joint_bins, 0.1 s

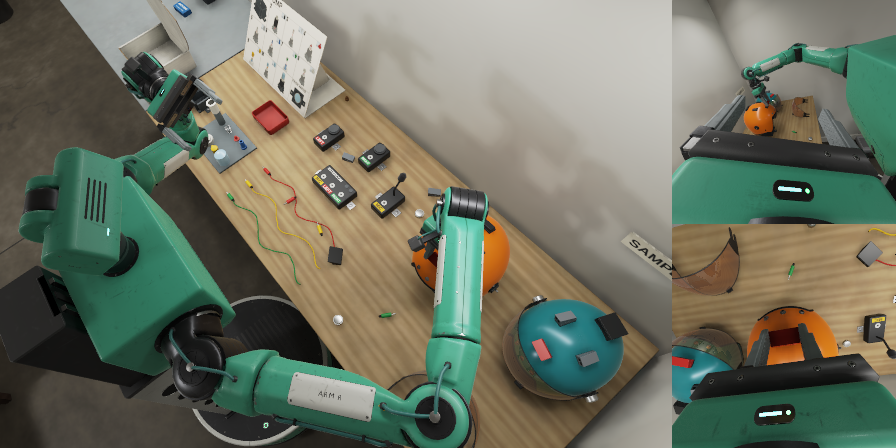R joints 103 53 -100 96 -74 99 -138, 569 -328 272, -21 0 -98, 0 100 0, 42. L joints 42 34 15 143 -66 76 -19, 329 164 523, 14 -99 -7, -90 -9 -43, 110. Torso joints 658. Base. Camera 252 -543 1205, 19 42 -89, 78 -61 -12

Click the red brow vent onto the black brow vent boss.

127 127 128 127 127 127 127 74 128 128 128 128 128 128 128 255 128 128 128 128
